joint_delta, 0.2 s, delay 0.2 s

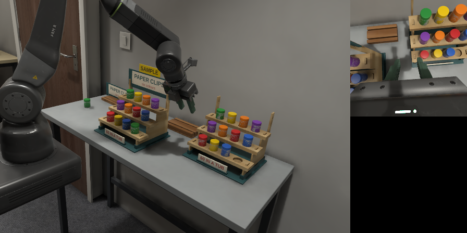R joints 32 28 94 31 33 -55, 510 -269 1015, 54 0 -84, 1 -100 1, 40. Torso joints 486. Base. Camera -241 -808 1358, 73 57 -38, 64 -76 9

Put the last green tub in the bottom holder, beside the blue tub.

R354429601353464747500 B500500500
